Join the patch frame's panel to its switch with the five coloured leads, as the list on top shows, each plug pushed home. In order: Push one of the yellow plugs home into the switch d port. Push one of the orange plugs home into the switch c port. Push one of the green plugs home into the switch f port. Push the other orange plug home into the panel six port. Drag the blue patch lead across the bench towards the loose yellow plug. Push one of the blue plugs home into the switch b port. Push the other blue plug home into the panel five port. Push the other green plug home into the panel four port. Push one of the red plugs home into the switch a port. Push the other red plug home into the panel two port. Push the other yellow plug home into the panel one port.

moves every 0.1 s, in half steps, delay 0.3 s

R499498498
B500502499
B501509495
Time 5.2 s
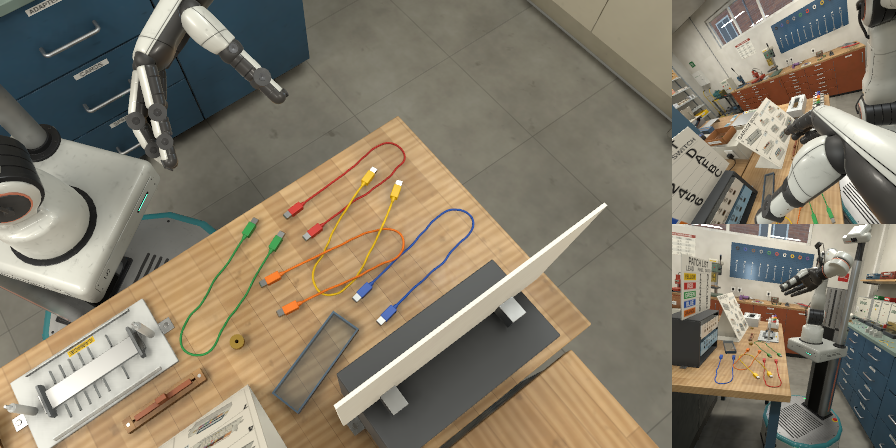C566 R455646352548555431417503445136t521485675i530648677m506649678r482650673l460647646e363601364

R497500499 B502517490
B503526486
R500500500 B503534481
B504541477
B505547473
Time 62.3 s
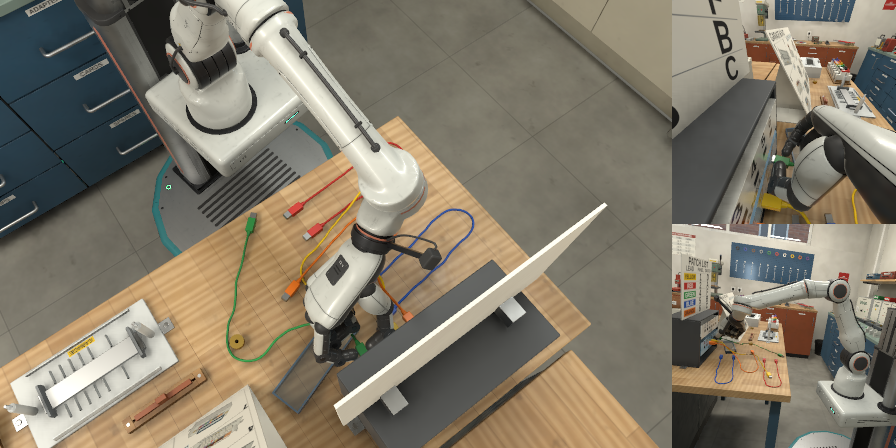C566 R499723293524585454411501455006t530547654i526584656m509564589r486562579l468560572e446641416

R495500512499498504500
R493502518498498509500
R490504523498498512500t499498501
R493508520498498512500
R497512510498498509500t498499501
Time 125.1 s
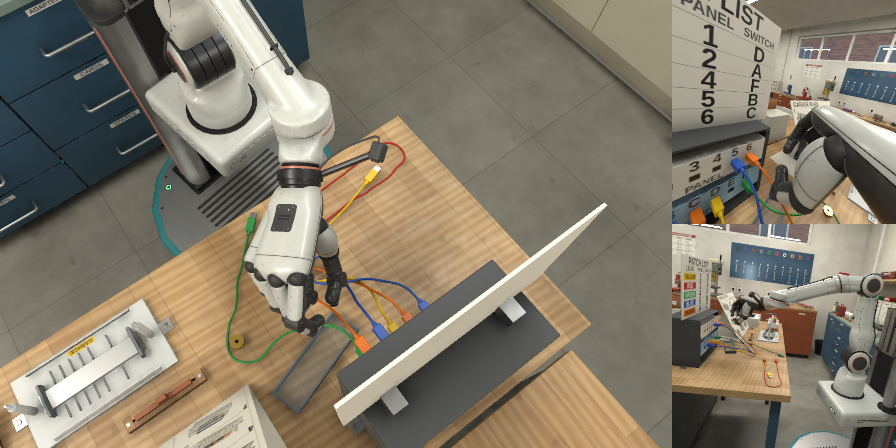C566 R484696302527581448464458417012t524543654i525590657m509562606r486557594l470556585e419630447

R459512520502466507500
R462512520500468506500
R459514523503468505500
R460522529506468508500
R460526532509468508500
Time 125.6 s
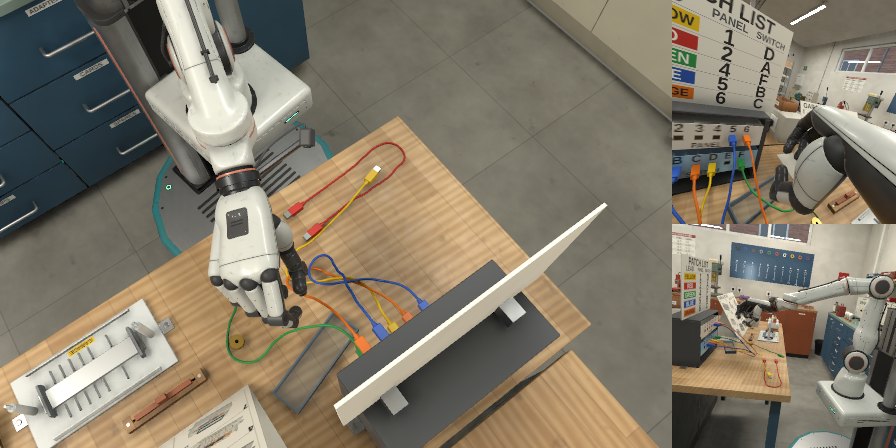C566 R473700308539583460500456410012t524543654i525590657m509562606r486557594l470556585e416631456

R460526532512466508500
R461528533513464509500
R463528534513464509500
R464528535515466507500
R466530537516466506500
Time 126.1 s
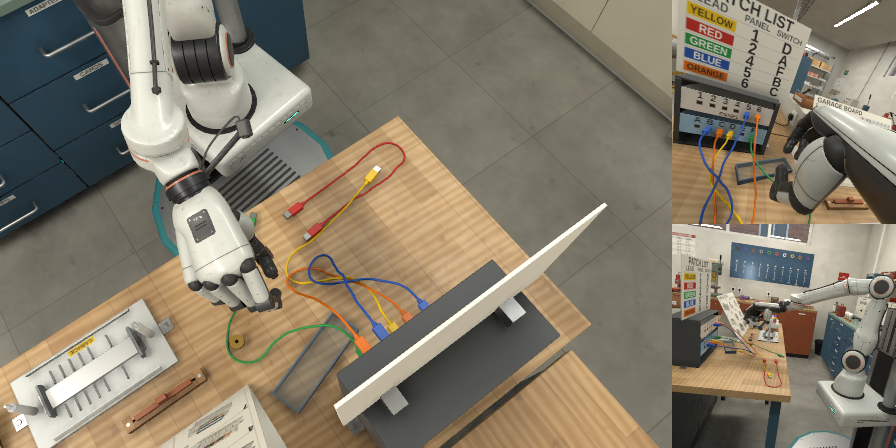C566 R463707318542589481532465412012t524543654i525590657m509562606r486557594l470556585e418631456

R469530536518466507500
R470530535519464506500
R473528535519464506500
R474528533519466506500
R476528535519466506500
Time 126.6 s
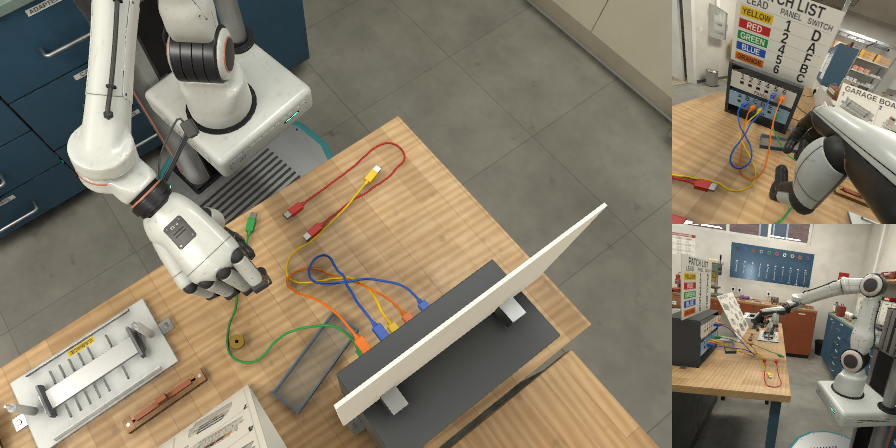C566 R454715330539592507561480424012t524543654i525590657m509562606r486557594l470556585e418630446

R479530534517464504500
R480530533517464504500
R481528531519466506500
R485526530517468504500
R487526528516470503500
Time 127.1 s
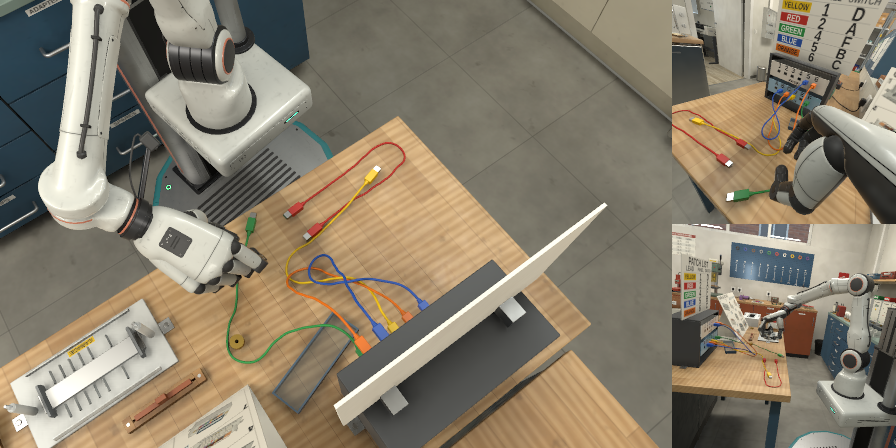C566 R448722340530591530582492443012t524543654i525590657m509562606r486557594l470556585e416632431

R490528521512478502500
R495530512507486501500
R499528507
R502520501
R502510501
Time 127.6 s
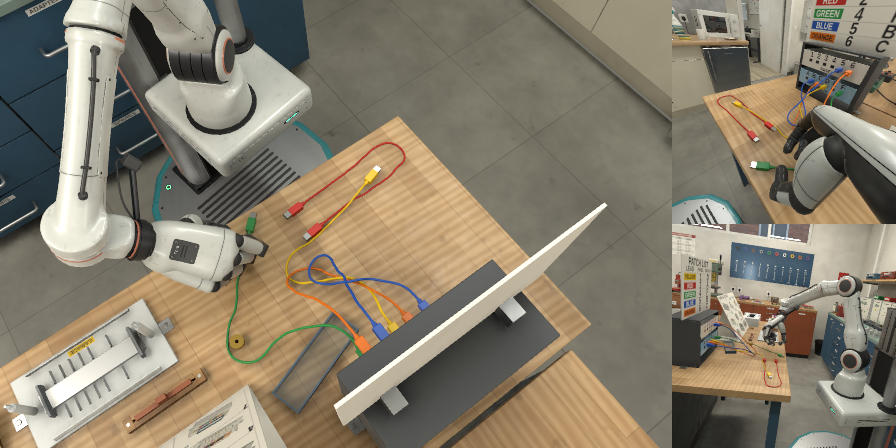C566 R444730348518587546593500464012t524543654i525590657m509562606r486557594l470556585e414635420

hold
R500500500500500500500
hold
hold
R503498505
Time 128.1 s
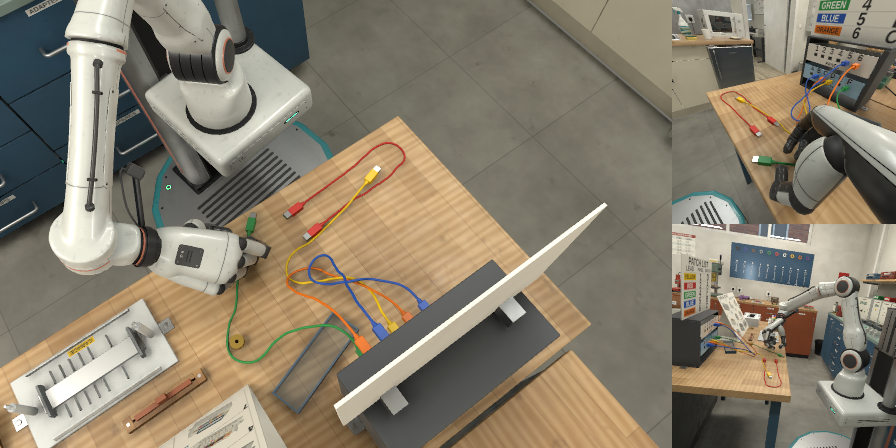C566 R444733348518587547593500464012t524543654i525590657m509562606r486557594l470556585e414636418

R505498512500498500500
R510500522500496500500
R515500531500494500500
R515508529
R510518519500498500500
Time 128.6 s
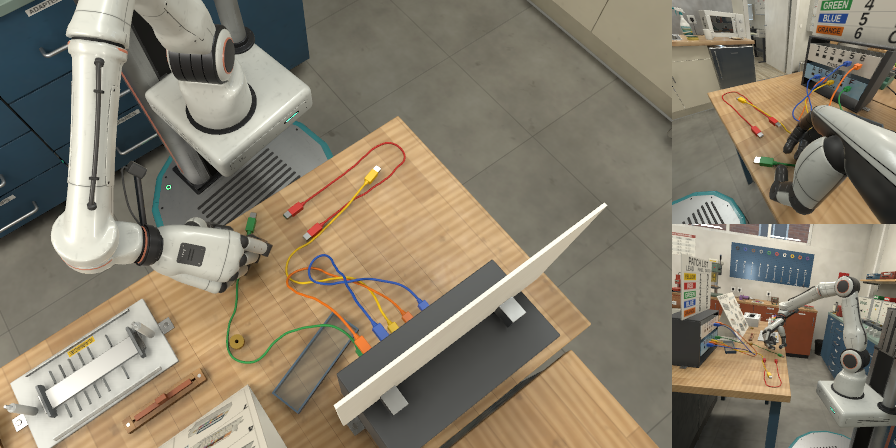C566 R445733350517586547594500466012t524543654i525590657m509562606r486557594l470556585e414635419

R505526510
R502530504t500503500i500499500
R499526502t500507500i501495500
R499516502t500506500
R500506500i500495500
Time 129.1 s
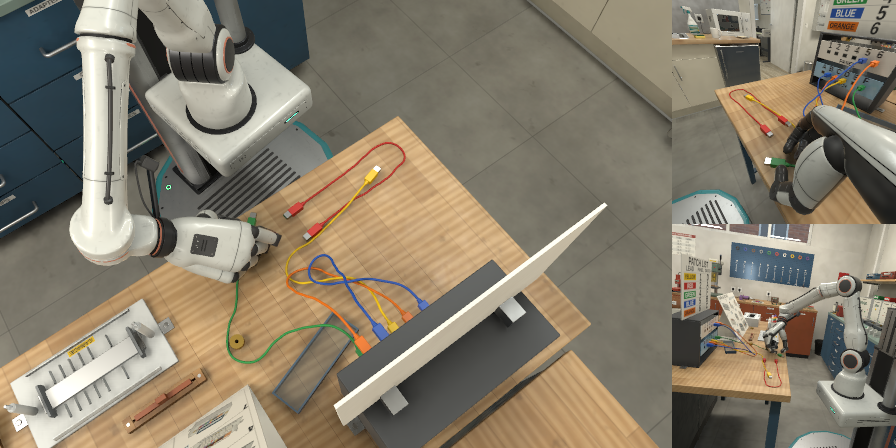C566 R448738355516586548595500468011t524544654i525590657m509562606r486557594l470556585e415635420

Ri500495500
hold
Rt499498500i500499500
Rt500506497i501494497m500500497r500500498l500500498
Rt500514494i502487493m500499495r500500496l501500496
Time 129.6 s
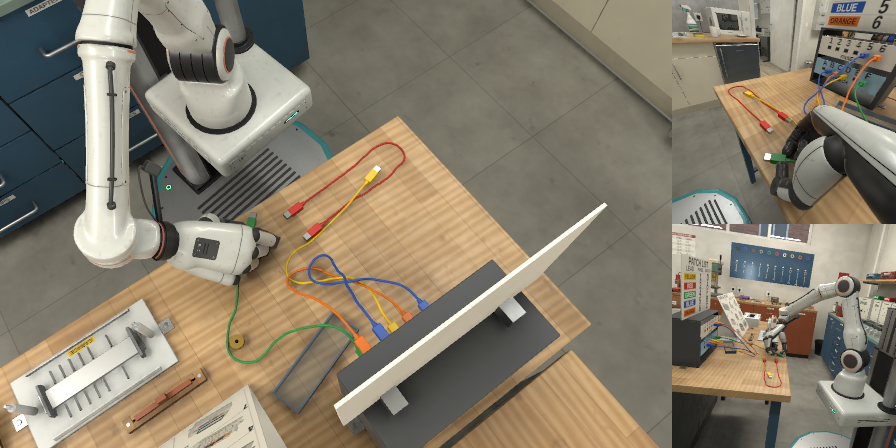C566 R447740354516587547595500468003t526549654i526583656m509562606r486557594l470556585e415635419

Rt501518492i503484491r500500496l501501496
Rm500500495r500500496l501501496
Rt501518492i503483492m500500495r500500496l501501496
R497492497m500500496r500500496
R495476490m500500496r500501496l500501497
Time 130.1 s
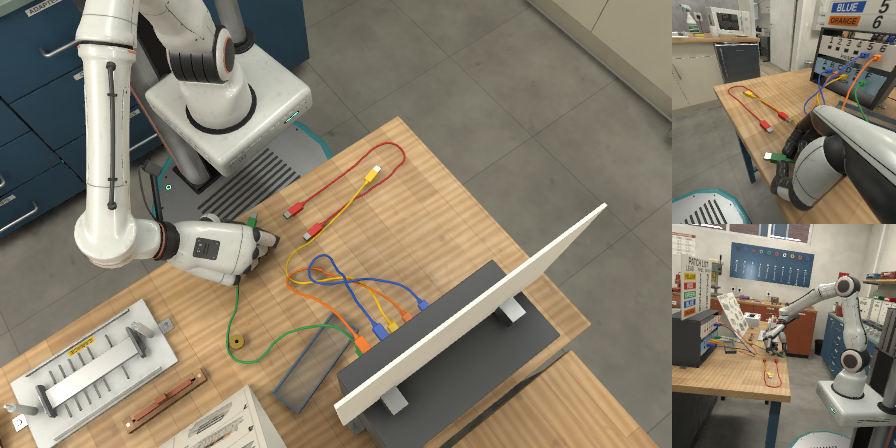C566 R447740354516587547595500468000t526550653i526582655m509561600r486557589l470556580e415635419

R487446476t501515493i503485492m500500496r499501496l500501497
R479414463t500511495i502489494m500500496r499501496l500501497
R472396455t500508496i502492496m500500496r500501496l500501497
R472392453502500501500t500511495i502490494m500501497
R473392451503502500500t501513494i503488493m500502498r500502498l500501498
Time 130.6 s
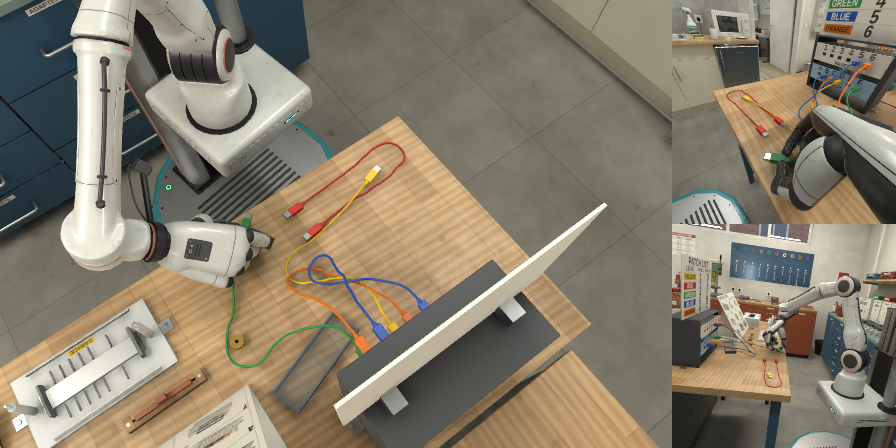C566 R445729349516587547595500468000t526550654i526581656m509561593r486558583l470558574e414635420

R476392448503508497500t501515493i503486492m500502499r499502499l500501499
R483402446502516491500t502516492i503484491m500502499r499502499
R490418447502526486500t501517491i502483490
R501446456501532483500
R512474468501534483500t502519491i503482490r500501500
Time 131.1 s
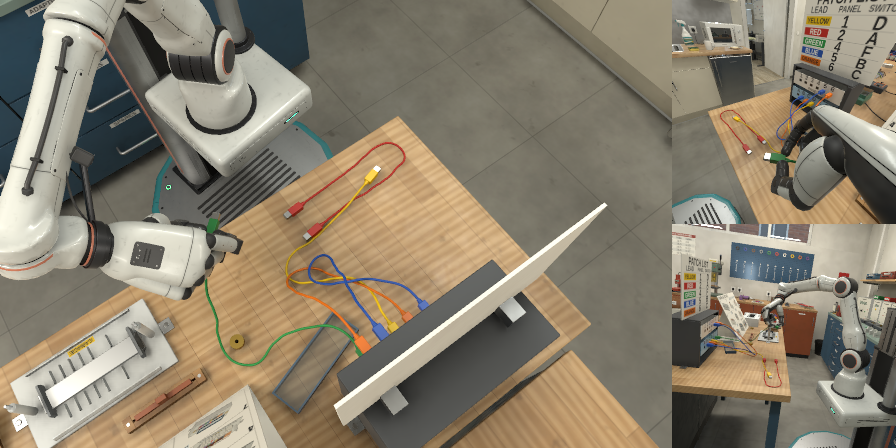C566 R438699335522586546592497461000t526551654i527581656m509564589r486560579l469560572e412637415

R518490476501536483500
R520494480500538482500
R521496481499538483500
R523498480499538486500
R525496480499538486500
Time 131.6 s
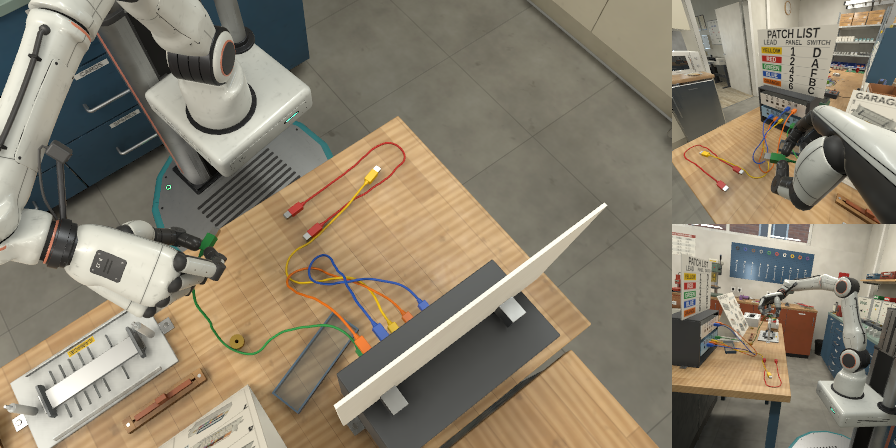C566 R443691324549580536574484434001t526551654i527582656m509564589r486561579l469560572e411635419

R527496481496540486500
R528496482496540489500
R531496482495540490500
R535496480495540490500
R538496480495542493500
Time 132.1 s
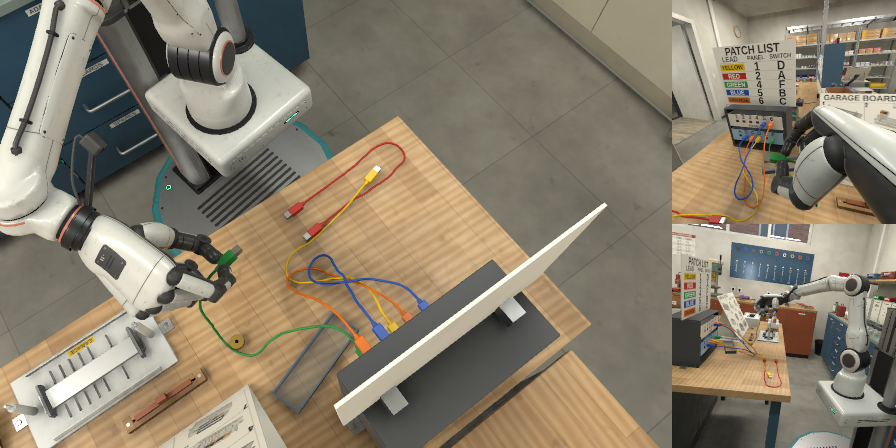C566 R451690316569571512540476412000t526551654i527582656m509564589r486561579l469560572e414632432

R540498481495542496500
R543498484495540496500
R543498487495538496500
R543498490496538499500
R545498491497536500500
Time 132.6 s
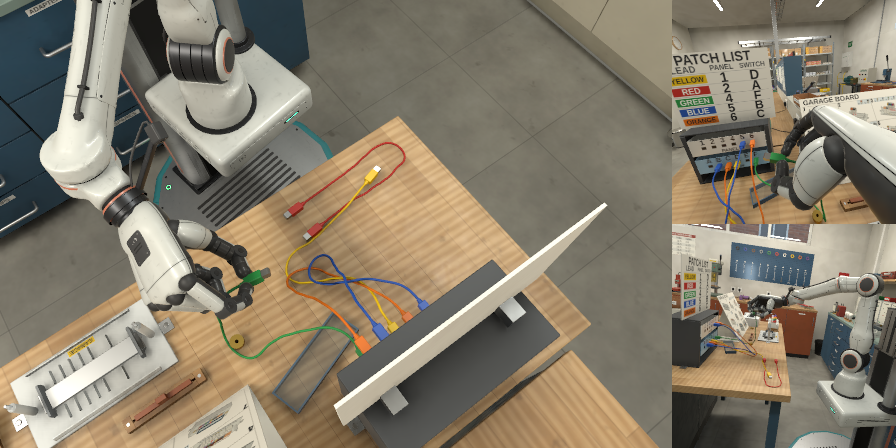C566 R461690310573567486508472404000t526551654i527582656m509564589r486561579l469560572e418630448

R546498492500534500500
R545502494502532501500
R545502496502530501500
R541496498502526501500
R536498501503522503500
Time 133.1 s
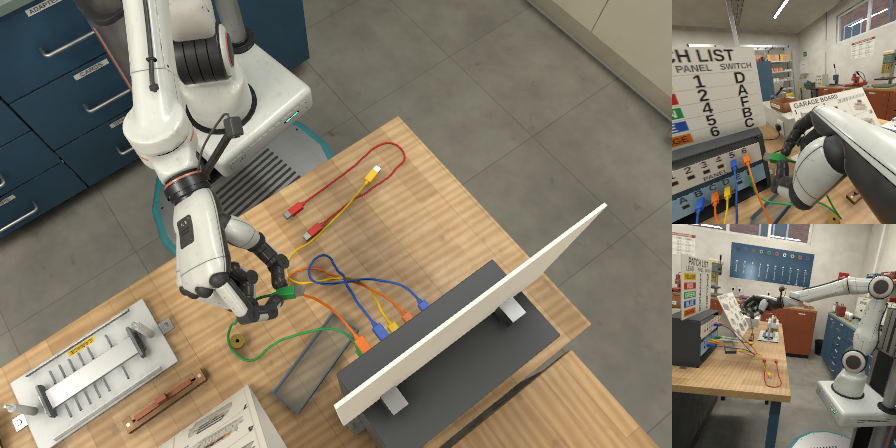C566 R473690306565567464477472407000t526551654i527582656m509564589r486561579l469560572e417631457

R534502503506522502500
R539504504509524502500
R543502505510526503500
R546504508512528502500
R548506509513530503500
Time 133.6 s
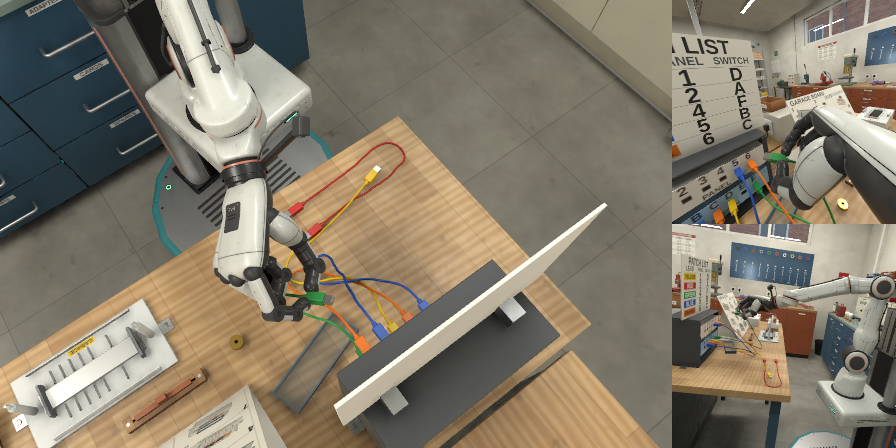C566 R483690305554570452456475414000t526551654i527582656m509564589r486561579l469560572e415631455

R546506511516530503500
R546508513517532501500
R545508515518532500500
R544508516518532500500
R543508518520534498500
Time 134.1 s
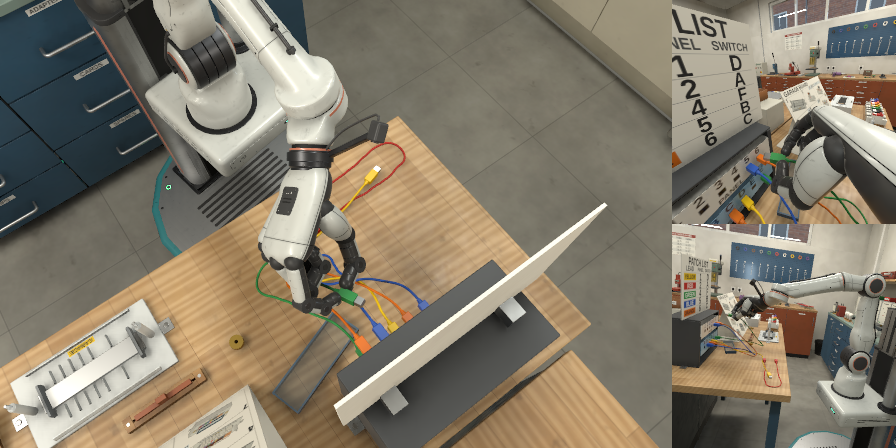C566 R494692308537577448433484428000t526551654i527582656m509564589r486561579l469560572e422631443

R540510518520532496500t503519491
R534516513518528494500
R526524504514522496500
R518532489508512497500
R510536479504504498500
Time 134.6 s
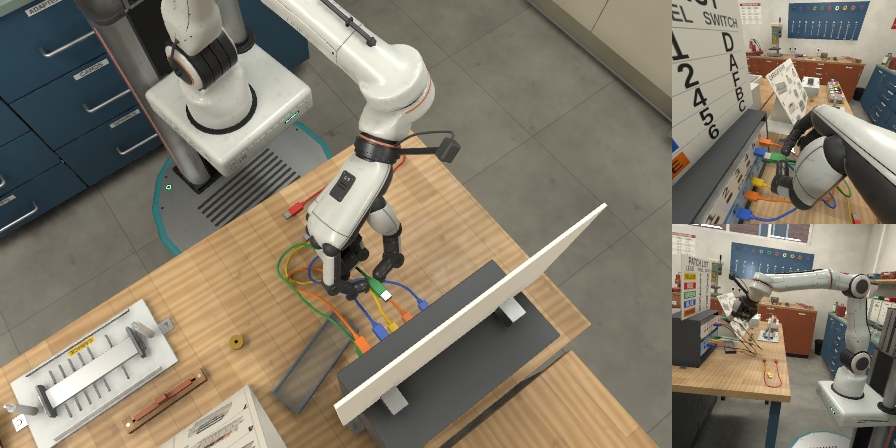C566 R505696314524585453413497450000t526551654i527582656m509564589r486561579l469560572e438634431

R506530481
R502518488t503517491i502482490
R498504496
hold
R499498502t502513494i501486493m500500499r499501499
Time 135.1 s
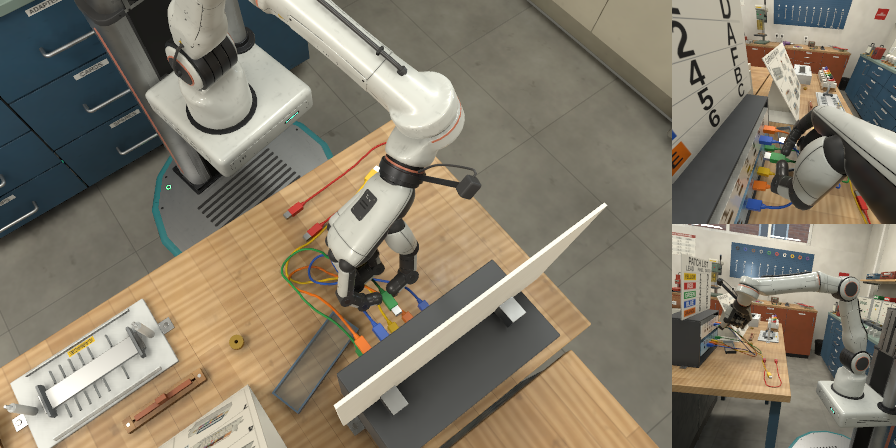C566 R508705310522587456410500456000t526551654i527582656m509564589r486561579l469560572e445637425

Rt501509497i500491496r499501498l500500499
Rt501508496i501492496r500501499
Rt501508496l501500500
Rm500500501
hold
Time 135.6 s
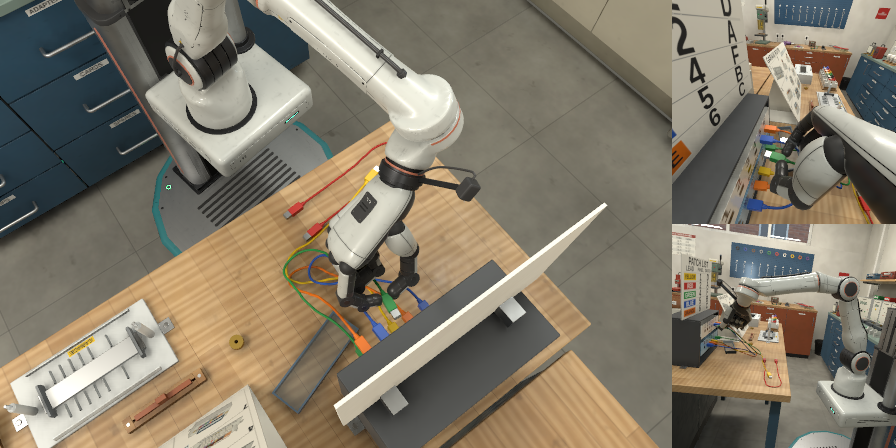C566 R508705310522587456410500455001t527551654i526581656m509564588r486562578l468560571e445637425

R497498500
R500498497500500503500
R502498491500500506500
R505498488502500507500
R505498488502500507500
R503496490t498509496i501491496r499500501l500499501
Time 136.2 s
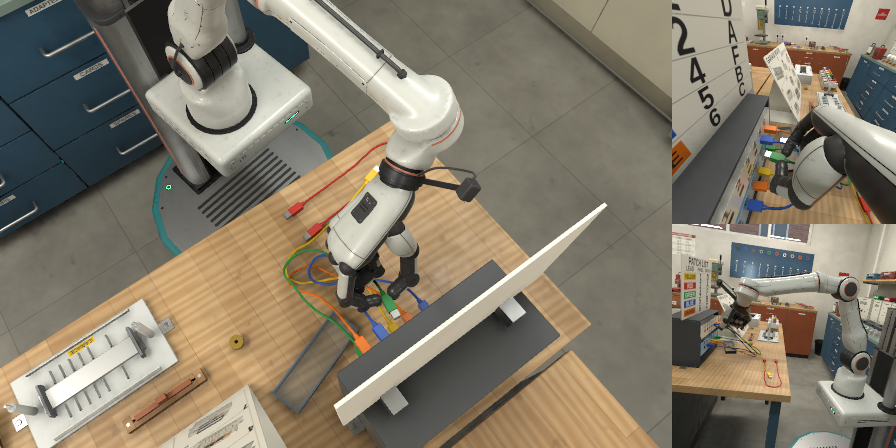C566 R509705309520587456411498455001t527550654i526581656m509564589r486562578l469560571e446638424

R504498493
R504498493
R504500493500502500500
R504498493498504499500
R505498494498506499500t500511495i502488494
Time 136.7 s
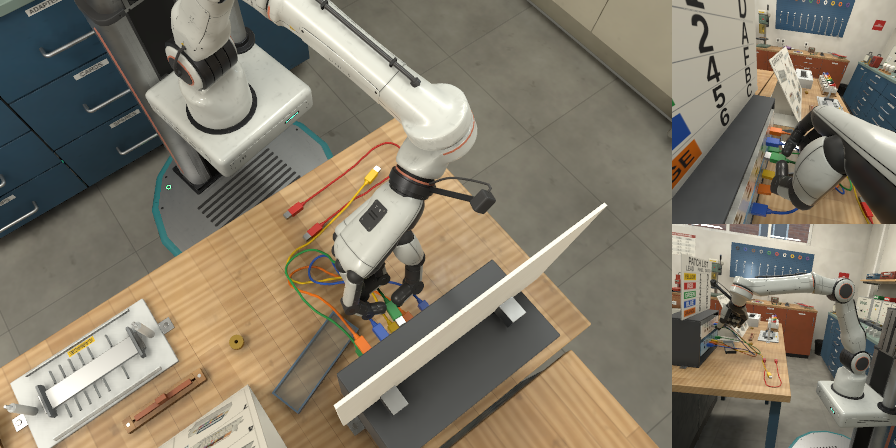C566 R510705306517588457411496455001t525551654i526582657m509564589r485562580l468559572e449640421

R509500492500506500500t502512494i503486493
R508500491500504500500t503514493i503485492
R506500492500502500500t504516493i503483491
Rt504518492i503481490
R501500496500500500500i504480489
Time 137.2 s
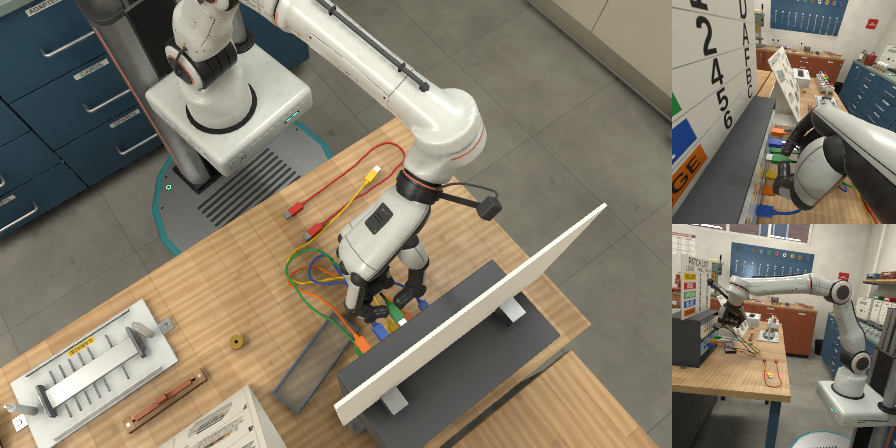C566 R511705305515588456409496460000t522551654i526582657m509564589r485562580l468559572e452643418

Rt505519491
hold
hold
hold
R500498500501512498500
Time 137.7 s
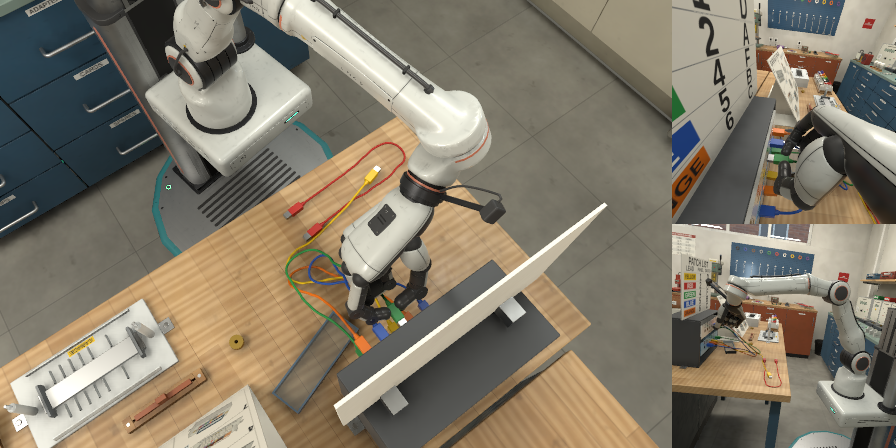C566 R511704305515588455408496461000t522552654i528582657m509564589r485562580l468559572e453643418

R498498506501524496500
R497500503500518497500
R497498500
R498496499t504517491i501481489r500500499
R500496497t503513494i500485492m500500499l501501499
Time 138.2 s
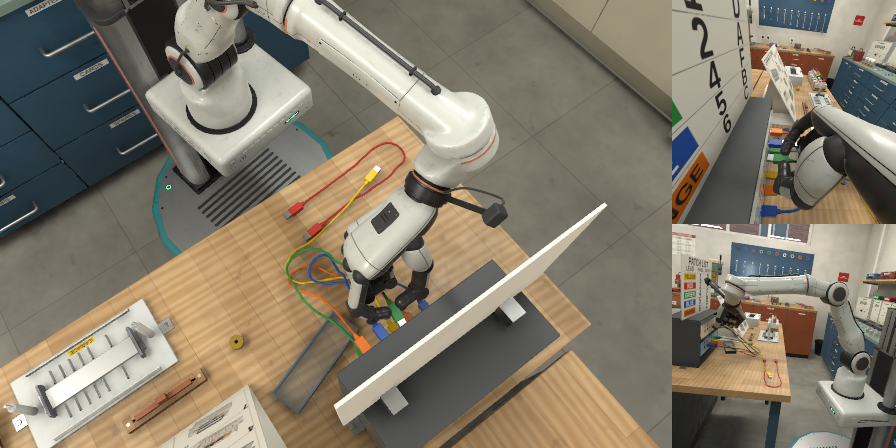C566 R511704305512588454404498471000t523552654i528582657m509564589r485562580l468559572e456645416

R501498496t502509497i498490495r500501498
R503498497t502508497r500500499
hold
R497500497t503511495i502488494m500500501l501500501
Rt503513494i503486492
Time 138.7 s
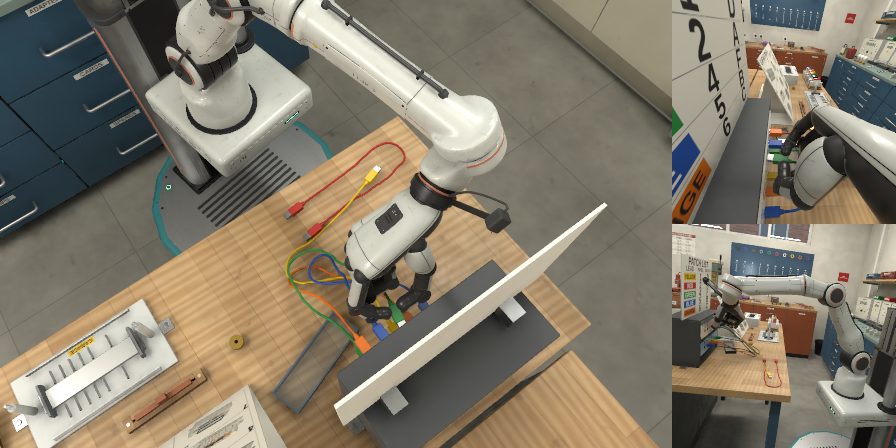C566 R512704304512588454404498471000t522551654i526581657m509564588r485562578l468560571e457646415

Rt504515493i503484491
Rt504517492i503482490
R500498497t505519491i504481489
R501498496t505520490i505480488
R502500494
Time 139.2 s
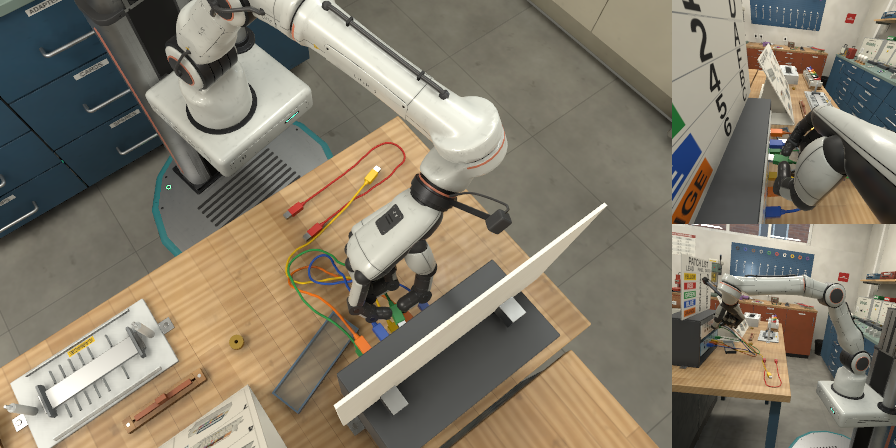C566 R512704304512588454404498471000t522551654i526581657m509564589r485562579l469560572e456646415

R502500491
R502500491
R502498494
hold
hold
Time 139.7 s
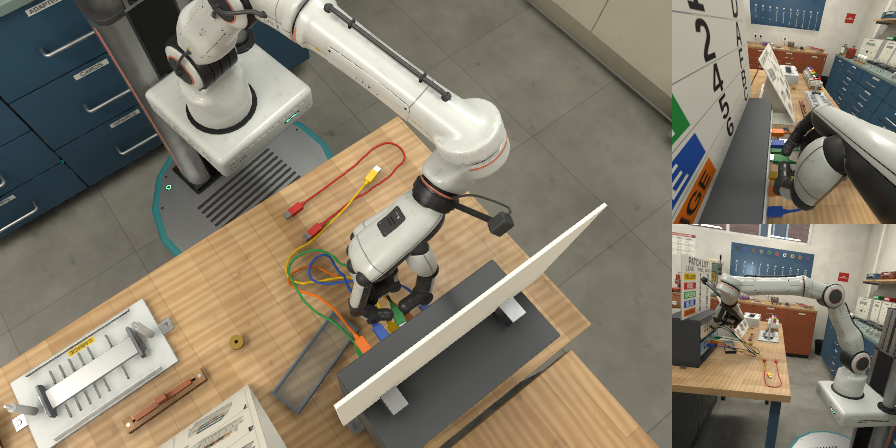C566 R512704303511588454404498472000t522551654i525581657m509564589r485562579l469560572e457647414

Rt505518491i504482489m500499502r500499501l501499502
Rt504509496i502491494m500498507r500498506l500500504
Rt503499500i500501498m500501510r500497511l501497509
R502500494t503495501i499505500m500499513r500497511l501497506
Rt503494501m500499508l501499504
Ri499504501m500499505r500500503l500500502
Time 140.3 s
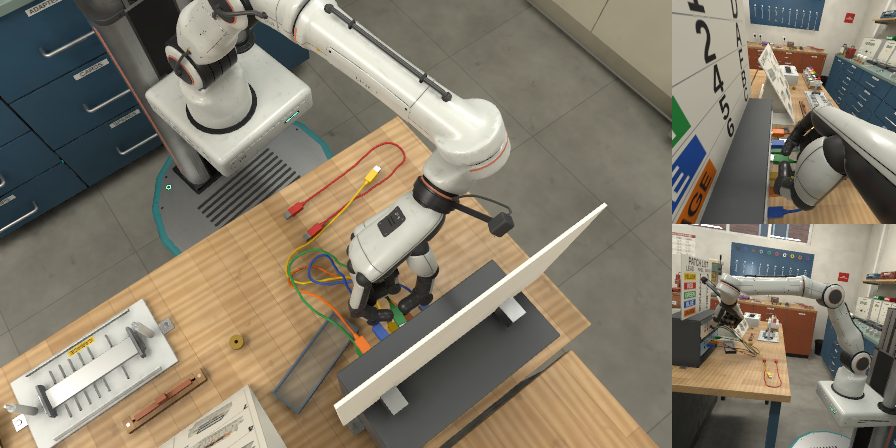C566 R513704303512588454404498472000t522552653i526583656m509563596r486559585l469558577e458647414

Rt500499500m500500502r500500502l500500502
Rl500500502
R496500499500496503500l501500502
R490500505498492506500
R487502512494486510500l501499501
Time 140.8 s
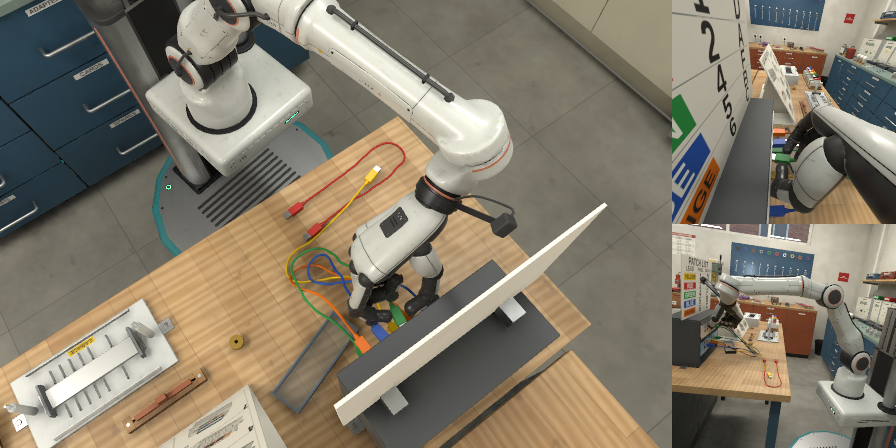C566 R513704303511588454404498472007t525546654i525587656m509562605r486557593l469557582e458647414

R482504521490480518500
R486504522489480519500i500499500l500499501
R493504515490486515500
R496504505495492509500
hold
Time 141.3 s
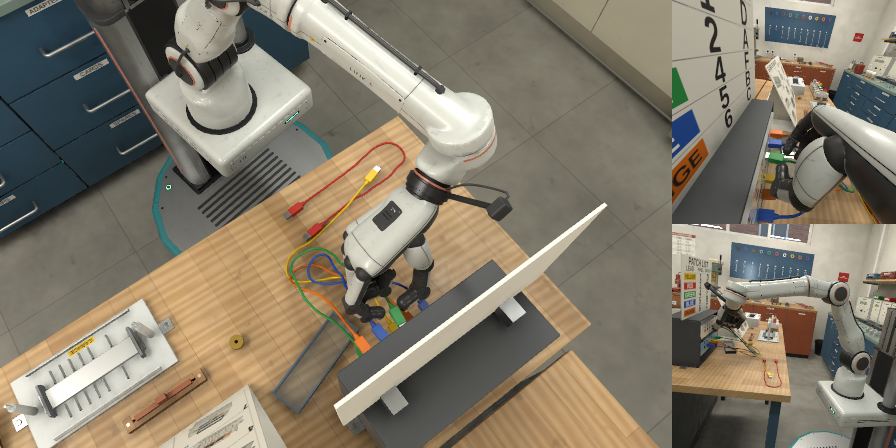C566 R510705306507586449410483460007t525546654i525588657m509562605r486557594l470556584e453642420

R499500502
hold
hold
R497496500t500504500i501495500
R496496499
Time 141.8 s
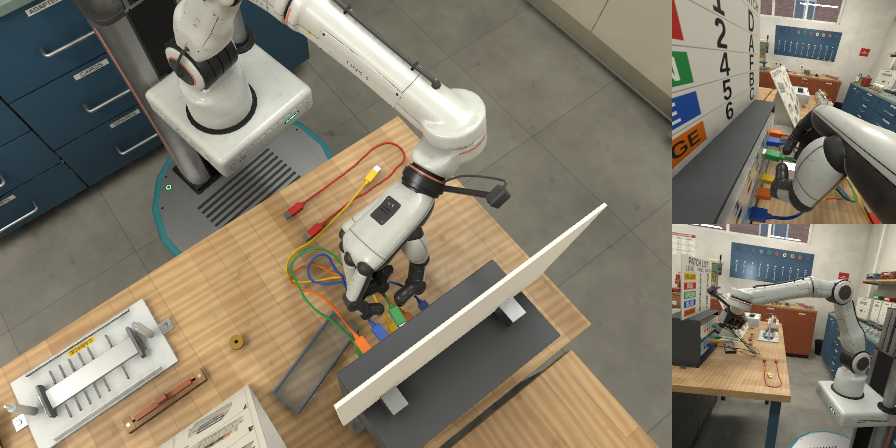C566 R510706307506585447412479457007t525546654i525587657m509562605r486557594l469555584e452642421

R496496499t500504500i501494499
Rt499503500i500494499
R495498496i500495500
R495498490t500503500i501495500
R499496489t501502499i501497498
R505496488t502510494i502490493m500500496r500500496l501501497
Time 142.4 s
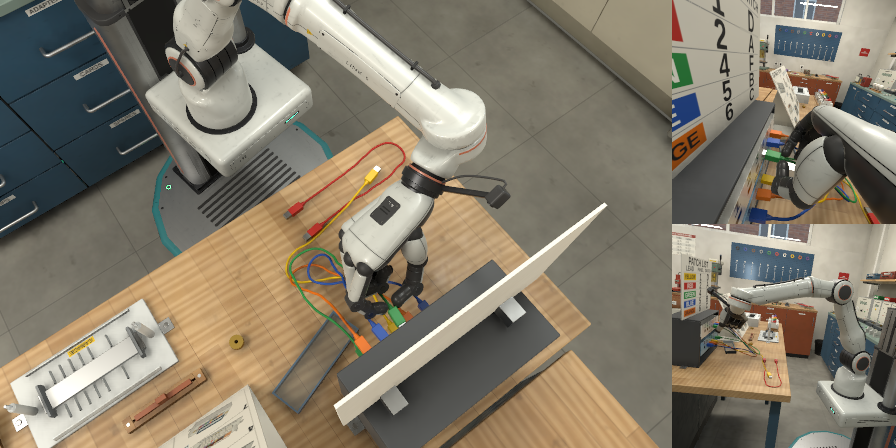C566 R509705306506585447412479457000t524551655i526580657m509562605r486557594l469555584e452641421

R509496489t503519491i504481489l501501496
R512496489t503520490i504479488m500500495r500500496
R512498489m500500495r500500496l501501497
R510502488r500500496l501501497
Rm500500496r500501496l501501497
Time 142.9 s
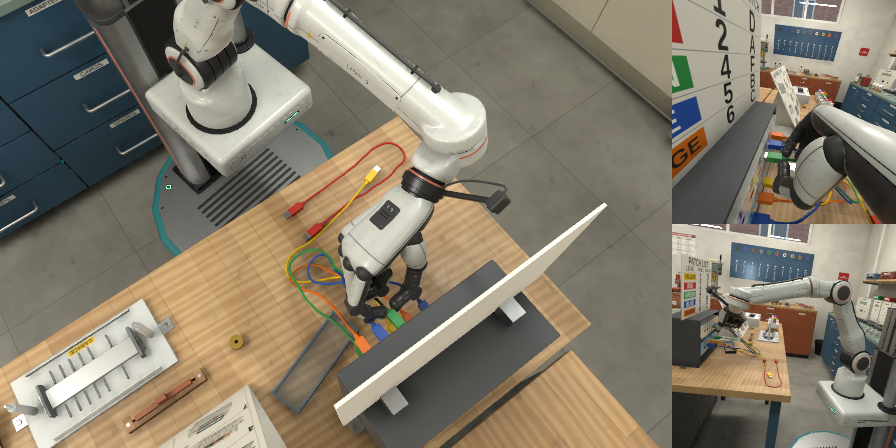C566 R510705304506585447412479458000t523553654i525581658m509562601r486557590l470556581e453643420

Rm500500496r500501496l500501497
R500502497
R496502502m500500496r500501496l500501497
R496502502
Rm500501497r499501497l500501497
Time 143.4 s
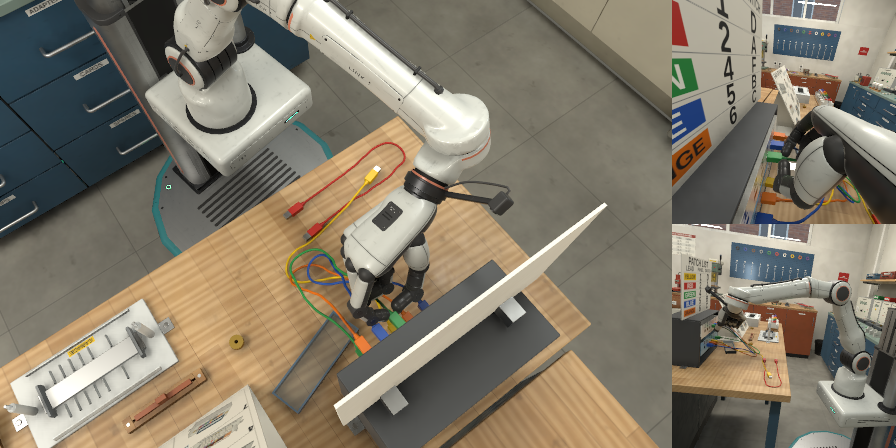C566 R510705304506584447412479457000t524553654i527581658m509562594r486558584l470558576e454643420

hold
Rm500502498r499502499
Rm500501499
Rt502514493i502484490m500500503r500500502l501499502
Rt501504498i500494496m500497510r500498509l501498505
Rt500497500i499502498m499499510r500498507l502496508
Rt500496501i500503499m499500506l501497509
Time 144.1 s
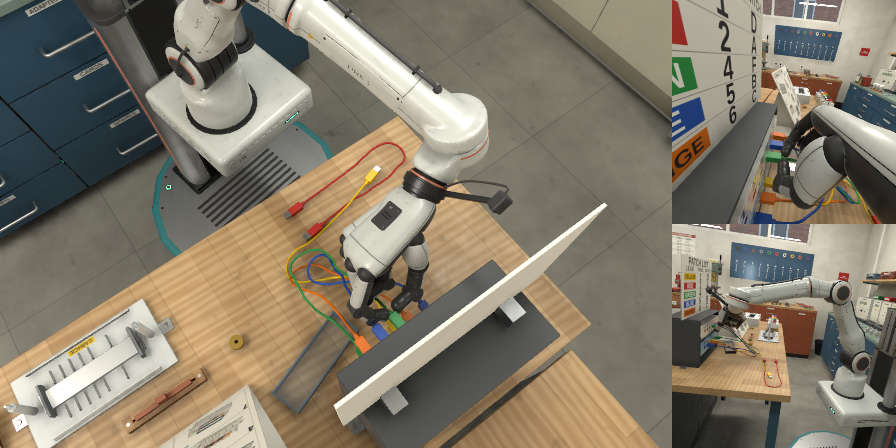C566 R510705304506585447412479457000t524553654i526581658m509564590r485560580l469559573e453642420

Rt500496501i500504500m500500503r500500503
Rt500498500i500502500m500500503r500500503
Rm500500503r500500503l500500502
Rm500500503r500500503
R497498500i500499500m500500503r500500503
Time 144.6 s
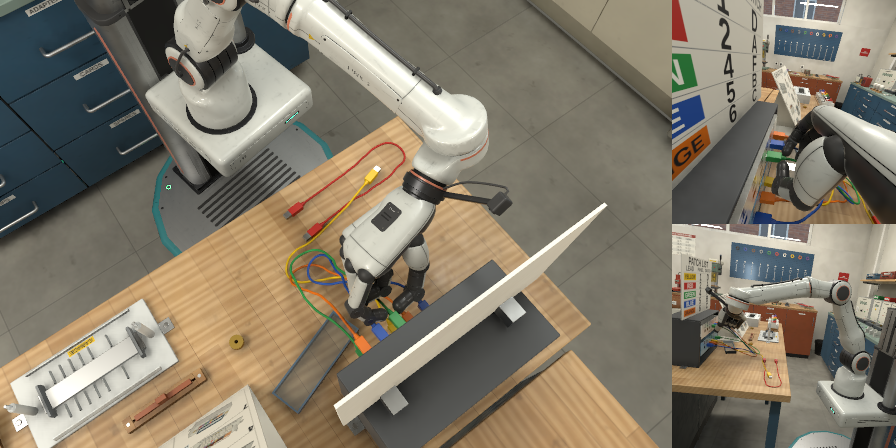C566 R510705304506585447412479457003t524549655i526584656m509562600r486558589l470555583e453642420

Rt500501500m500500503r500499502
hold
hold
R496494505
R494488508
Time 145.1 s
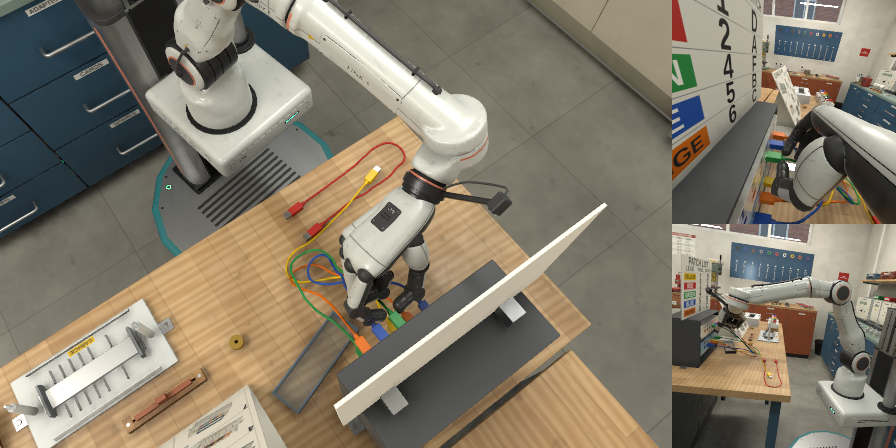C566 R510705304506585447412479457002t524550654i526584656m509561605r486557593l469555585e453642420

R490474515
R485466524500502497500t500498500i499501500
R484470534501510493500
R483480541500516487500t500497500i500502500
R487492546500522484500
